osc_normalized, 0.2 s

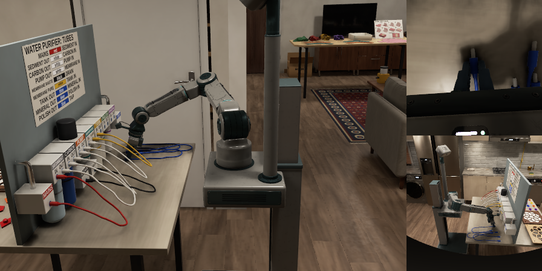R 575 -241 15, 34 5 -94, 17 -99 1, 13. Base. Camera 22 1564 768, 10 -94 -33, -100 -9 -4

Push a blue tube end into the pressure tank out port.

[-0.020, 0.002, 0.037, 0.000, 0.000, 0.000, 0.99, 0.000, 0.000, 0.000]
